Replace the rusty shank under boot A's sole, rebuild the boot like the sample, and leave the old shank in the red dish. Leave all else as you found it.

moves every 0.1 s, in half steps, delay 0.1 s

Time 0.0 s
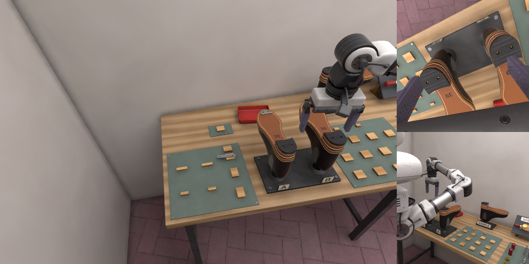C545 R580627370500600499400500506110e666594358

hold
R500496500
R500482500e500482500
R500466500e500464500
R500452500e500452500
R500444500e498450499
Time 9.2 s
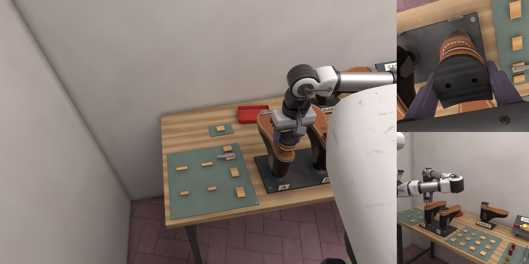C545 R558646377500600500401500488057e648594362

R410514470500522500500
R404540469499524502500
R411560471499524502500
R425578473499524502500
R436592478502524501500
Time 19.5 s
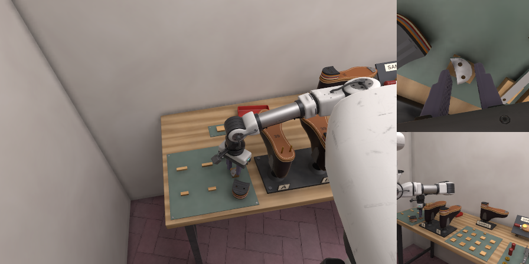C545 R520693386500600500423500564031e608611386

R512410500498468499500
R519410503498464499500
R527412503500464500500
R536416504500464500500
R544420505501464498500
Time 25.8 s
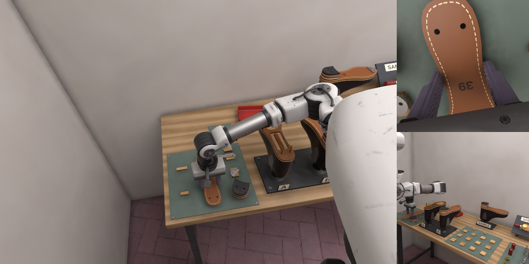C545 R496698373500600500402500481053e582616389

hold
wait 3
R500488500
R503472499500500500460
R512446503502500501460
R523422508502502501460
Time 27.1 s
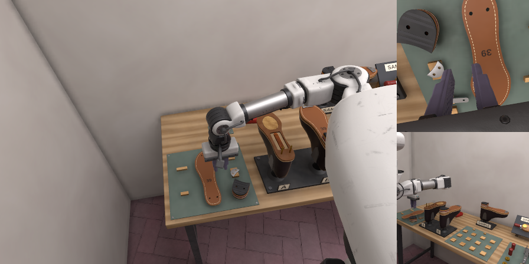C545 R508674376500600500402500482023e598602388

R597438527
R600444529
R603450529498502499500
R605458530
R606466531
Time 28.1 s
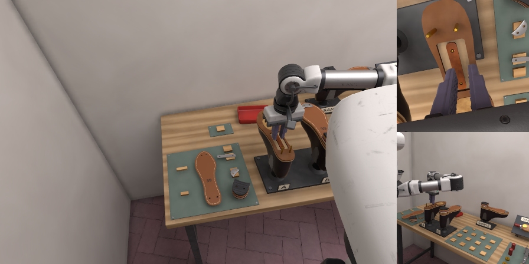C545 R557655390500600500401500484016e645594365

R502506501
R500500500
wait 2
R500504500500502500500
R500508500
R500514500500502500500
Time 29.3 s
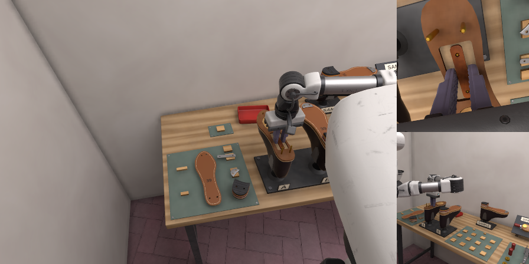C545 R558660391500600500401500486016e645596365

R500500500500500500484
hold
hold
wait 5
R500486500
R501472503500502500500
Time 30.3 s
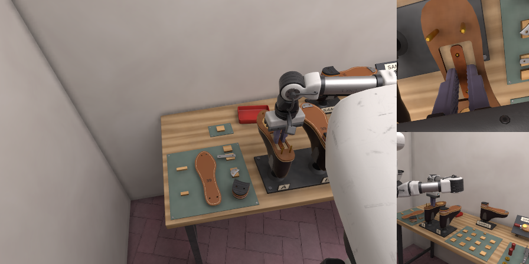C545 R558660391500600500401500486013e645596365

R500458519500508500500
R497452538500516500500
R492458564500526500500
R492470583500534500500
R491484592500538500500
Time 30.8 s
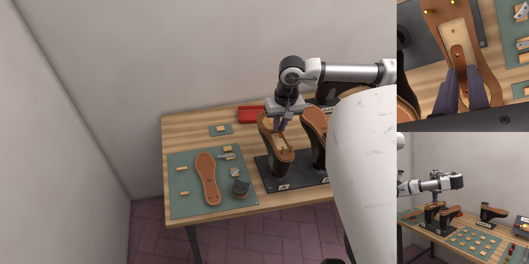C545 R557650398500600500400500497013e643591366

R490496593500538500500
R489504595500538500500
R490510596500538500500
R491518594502538501500
R491526592503540499500
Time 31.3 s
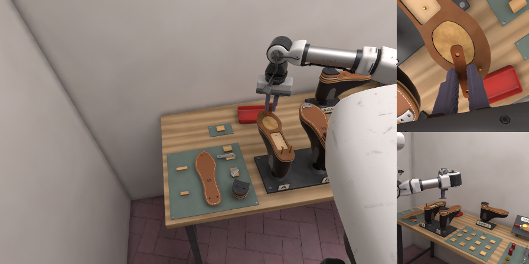C545 R555649422500600499405500531013e632591374

R490532589503540499500
R490538589501538498500
R491548584500538500500
R491556580502538501500
R493564574503538499500
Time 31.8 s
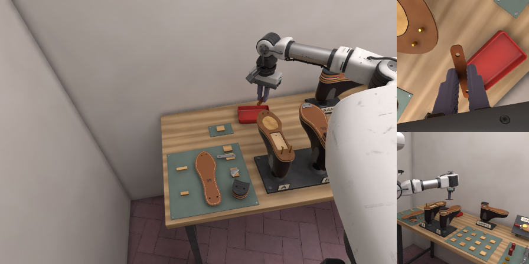C545 R552657446500600499421501562013e617596383

R494570565503540499500
R493580555502540501500
R495586544500538500500
R495590533501538498500
R498586522501536498500
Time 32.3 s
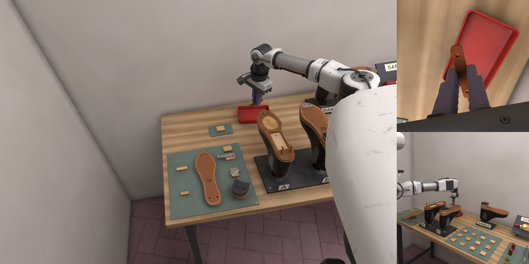C545 R550676461500600499447501585013e602608388

R500568512503530499500
R500544504502520501500
R500520500500510500500
hold
hold
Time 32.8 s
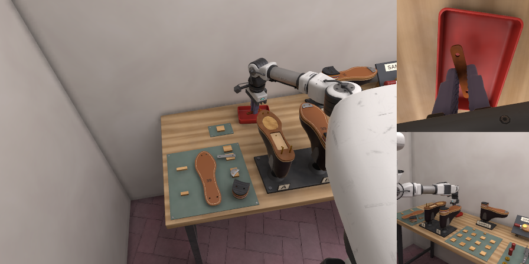C545 R550691465500600500468500595013e596616388

hold
R500508504
R498520506500502500500
R500538504
R501546503502504501500
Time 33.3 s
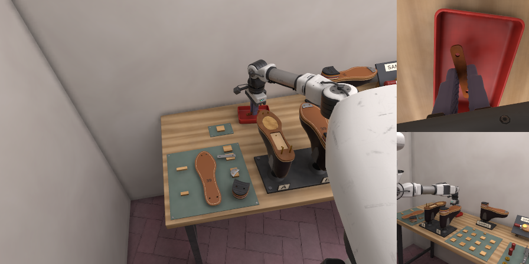C545 R550693465500600499469501595013e595617388

R500538500
R500524500
hold
R500504500
hold
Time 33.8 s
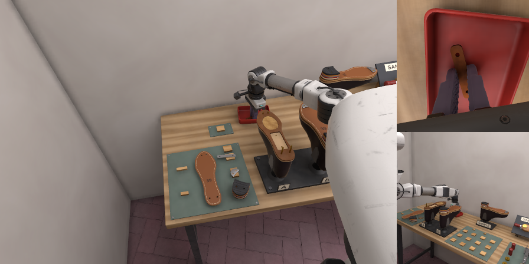C545 R550700466500600500470500595013e593621388

hold
R500504500500500500510
R500504500500500500507
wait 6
R500494500
R500484500
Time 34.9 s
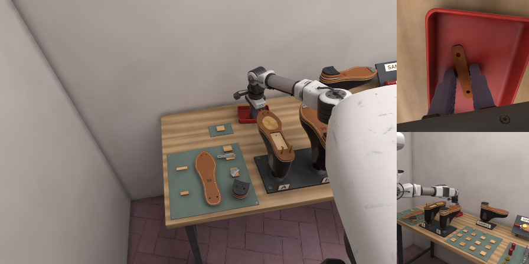C545 R550700466500600500470500595020e593621388

R500464500
R499448497500502500508
R493424488
R485412476500504500500
R469418452500506500500
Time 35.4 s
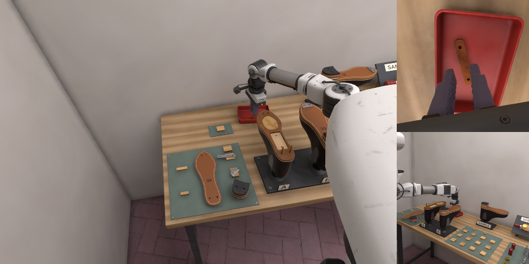C545 R549690465500600500471500596020e597615388

R456440428500510500500
R447464413498510499500
R443484408498510499500
R440500404500510500500
R440510404500510500500
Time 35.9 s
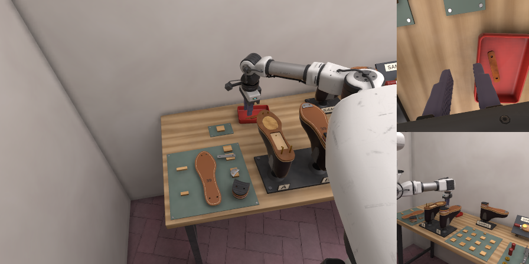C545 R538676446500600500478500598028e606605387

R439516406499510502500
R439524406499510502500
R441532407499510502500
R443536411500510500500
R449540417498510499500e474524507
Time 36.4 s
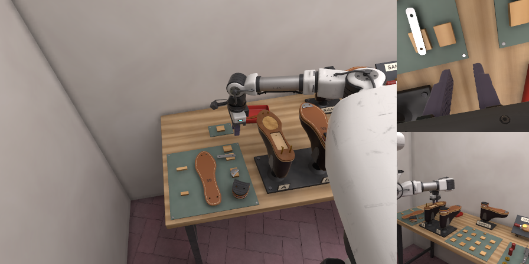C545 R523681422500600501487499599028e606605387

R454542427497510501500
R469538452499508502500
R483528475
R495514490500502500500
hold
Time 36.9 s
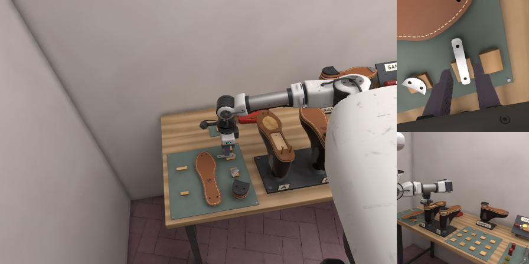C545 R514690406500600500495500600028e600610388

R500500500
hold
R500502500
R499508502500502500500
R499516502
R499526502500502500500
R502530501500502500500
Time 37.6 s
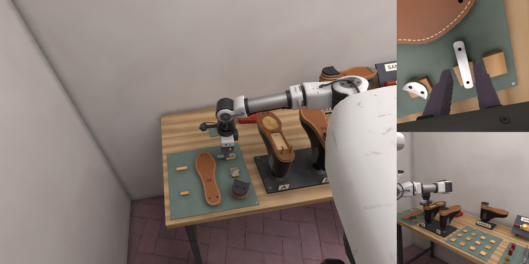C545 R513693406500600500496500600028e600611388

R502524501
R500514500500500500472
R500508500
R500504500
hold
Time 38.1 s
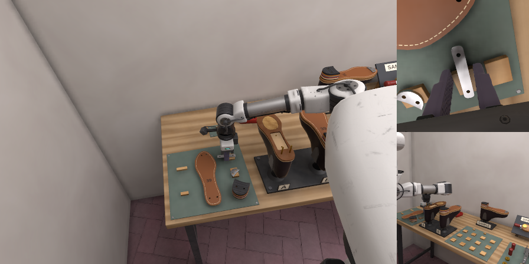C545 R513698406500600500497500600025e599614388

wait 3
R500500500
hold
hold
R500492500
R500482500
R502466501500494500500
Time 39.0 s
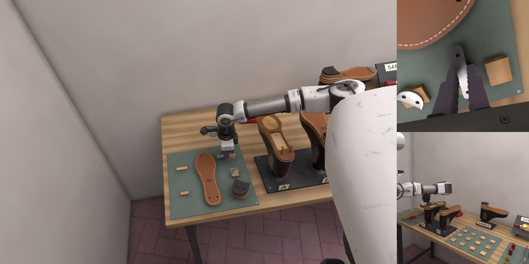C545 R513697406500600500497500600013e599614388

R503452499500484500500
R507444497500472500500
R509444497500466500500
R513444494500462500500
R518446495498460499500
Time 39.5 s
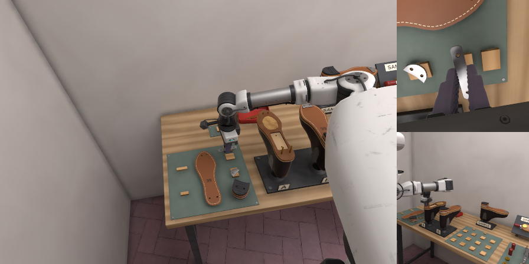C545 R515684405500600500476500597013e602607388

R520448494498460499500
R523450494500462500500
R525450490500462500500
R531454489500462500500
R534456488500462500500
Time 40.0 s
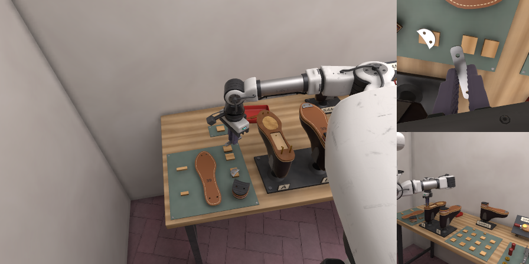C545 R521671403500600500444500583013e609600386

R536458488501462498500
R539462487499460497500
R540464486498460499500
R543468485500462500500
R546470484500462500500
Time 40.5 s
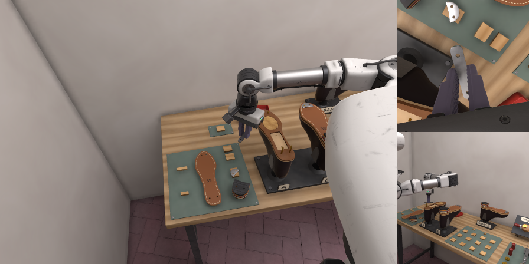C545 R531661400500600500418500558013e618594382

R549472484498462499500
R549476484498462499500
R550480482500462500500
R550484482500460500500
R552488482501460498500
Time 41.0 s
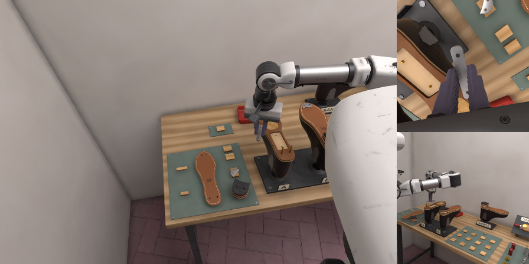C545 R543654396499600500404499527013e631592375

R552492482499462497500
R552502482498462499500
R549510484500462500500
R536518488500470500500
R522522492500480500500
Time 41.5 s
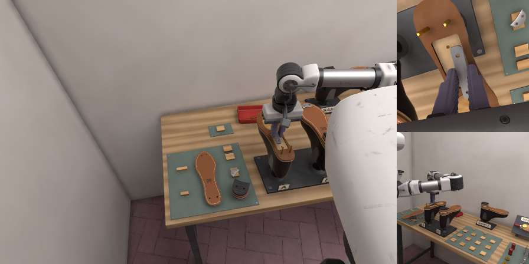C545 R556654391500600501400500492013e643593366

R508518495
hold
R500500500
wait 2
R500502500
R500506500500498500500
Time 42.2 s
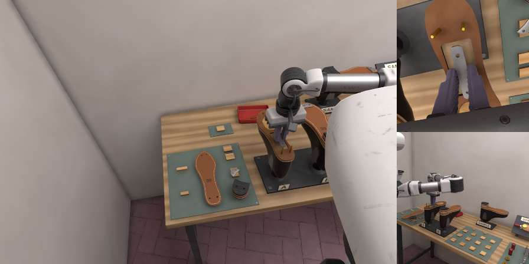C545 R558657390500600500401500486013e646595365

R500516500
R500520500
R500514500
R500506500
hold
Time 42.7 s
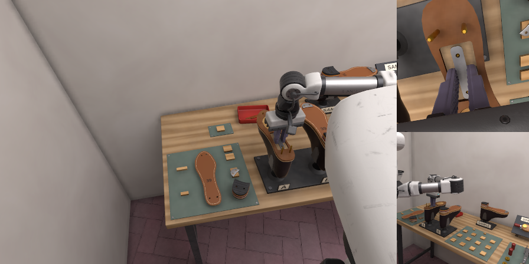C545 R558660390500600500401500485013e646597365

hold
R500502500500500500510
R500502500500500500503
hold
hold
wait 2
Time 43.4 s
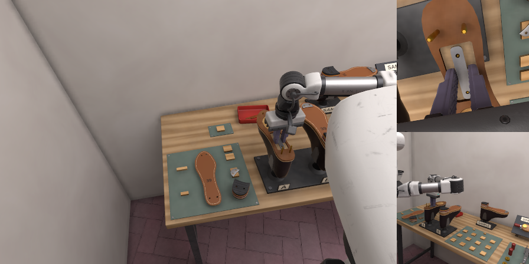C545 R558660390500600500401500485016e646597365

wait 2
R500490500e500500500
R498476499500500500540e500496500
R483466496500500500540
R463466491500500500540
R433484483500500500540
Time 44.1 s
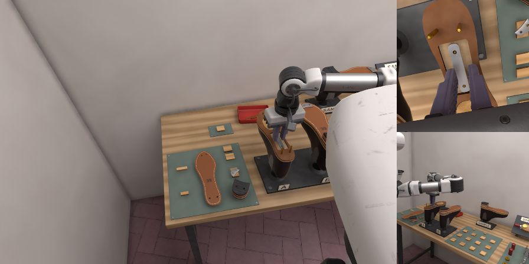C545 R556655390500600500401500485016e645596366

R406504475500498500540
R393522471500498500540
R393534471500498500530
R395544470
R397548471
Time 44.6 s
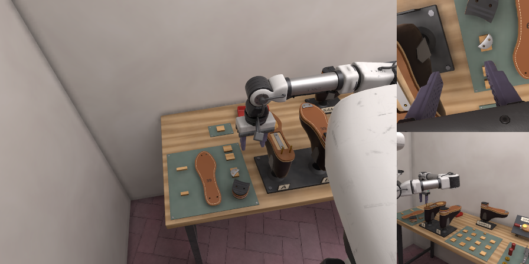C545 R532659383500600500401500484058e625595379

R399554473500498500500
R401560472
R408568474501498503500
R415572476501498503500
R428578479
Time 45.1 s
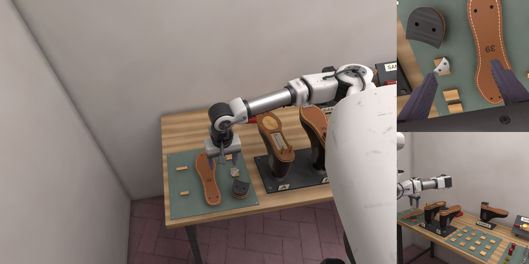C545 R506675376500600500401500483070e598602388

R442578484500498500500
R465564492
R483542496e484530499
R496520500
hold
